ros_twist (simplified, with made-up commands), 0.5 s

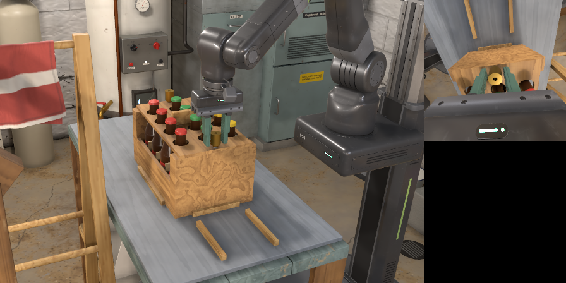R 556 108 203, 0 0 -100, 100 -6 0, 33. Base. Camera 1050 1099 741, -39 -81 -44, -90 43 3

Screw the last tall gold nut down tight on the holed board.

twist: {linear: {x: -0.001, y: 0.000, z: 0.000}, angular: {x: -0.01, y: -0.01, z: 2.09}}
gripper: {position: 0.033}
cmd_vel: {linear: {x: 0.000, y: 0.000}, angular: {z: 0.000}}
